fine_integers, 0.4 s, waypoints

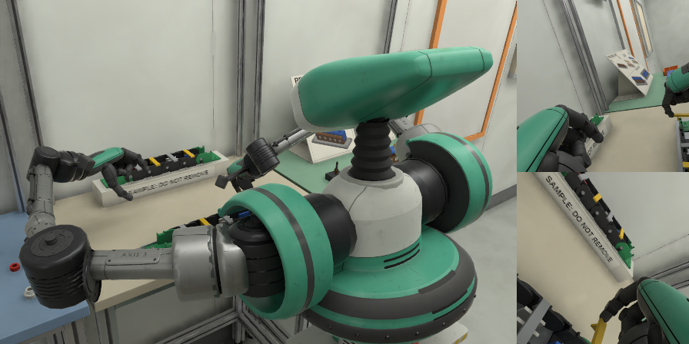R 474 -43 962, 13 -30 -95, 99 -1 14, 33, tips 15 13 124, 15 77 125, 6 45 63, -10 42 56, -22 41 51. L 563 208 1032, -10 -60 -80, -48 73 -48, 47, tips 15 -4 124, 15 -89 125, 6 -44 74, -10 -40 66, -22 -39 60. Base. Camera -386 555 1562, 72 -53 -45, -58 -81 4
47373,-4260,96233,20262,19711,-1644,3322,1510,1316,12419,1546,7749,12542,641,4528,6298,-1009,4213,5632,-2172,4146,5144,56280,20771,103218,6496,-26819,8544,4684,1515,-446,12398,1518,-8875,12530,613,-4383,7399,-967,-4004,6636,-2170,-3873,5974,0,0,0

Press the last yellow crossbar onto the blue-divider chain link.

46889,-3964,94391,20370,19574,-1679,1777,1605,2264,12342,1592,6872,12442,643,4450,6265,-1056,4166,5682,-2117,4103,5177,56310,20753,103258,6500,-26826,8544,4674,1515,-520,12398,1525,-8837,12518,612,-4385,7341,-969,-4009,6643,-2154,-3866,5973,6,5,-1
